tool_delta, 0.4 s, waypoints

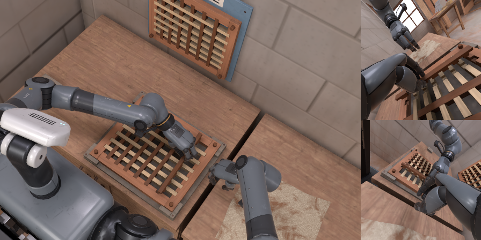R 215 1276 482, -1 100 0, -79 0 61, 19, tips 17 29 124, 25 64 125, 6 64 125, -13 40 67. L 103 1321 597, 23 96 -13, -79 26 55, 7, tips 16 -35 123, 25 -59 125, 6 -59 125, -13 -42 56. Base. Camera 2264, 6 87 49, 100 -7 0

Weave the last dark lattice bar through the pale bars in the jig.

R501495499500500505501t500500500i500500500m500500500r500500500 L499500500500500500493t505463481i498520492m500519490r500500500 B500500500
